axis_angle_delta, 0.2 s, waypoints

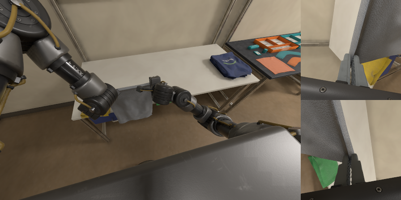R 544 -133 1146, 82 0 -57, 57 0 82, 5. L 544 132 1146, 81 0 -58, -58 0 -81, 5. Base. Head -14 54. Camera 121 -18 1604, 56 -14 -81, -25 -97 0

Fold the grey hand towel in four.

right position: -0.1 0.0 -4.6; rotation: 0.10 0.99 0.03 3.6; gripper: 0.5
left position: 0.0 0.0 -4.6; rotation: 0.04 1.00 0.00 3.6; gripper: 0.5
base: 0.0 0.0 0.0
head: -0.1 0.0
